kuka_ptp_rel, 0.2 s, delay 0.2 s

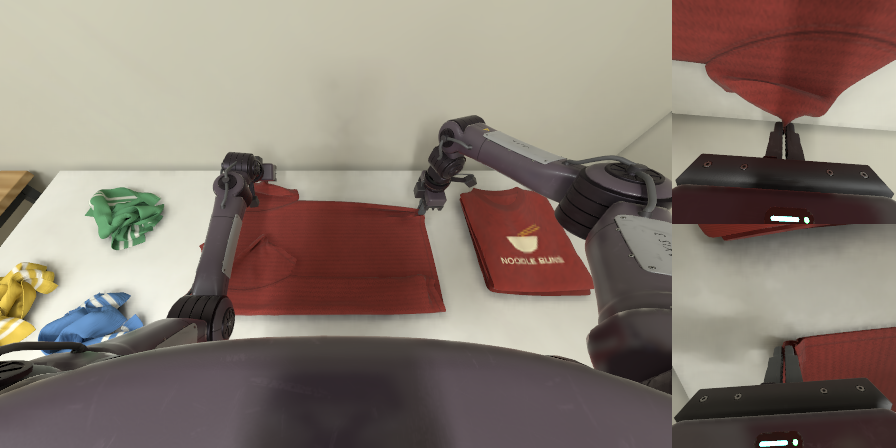R joints 73 33 -93 56 -72 -5 23, 579 -270 834, 0 0 -100, -100 0 0, 4. L joints 23 2 0 73 -4 -60 4, 692 232 863, 59 0 -81, 0 100 0, 4. Torso joints 786. Base. Head 0 58. Camera 126 -1 1482, 53 0 -85, 0 -100 0

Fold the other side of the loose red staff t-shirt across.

R: PTP_REL {A1 0.27, A2 0.36, A3 0.21, A4 0.81, A5 -0.44, A6 -0.16, A7 0.41}
R: GRIP(0.0)
L: PTP_REL {A1 -0.90, A2 -0.06, A3 0.26, A4 2.85, A5 -0.26, A6 -1.95, A7 0.07}
L: GRIP(6.1)
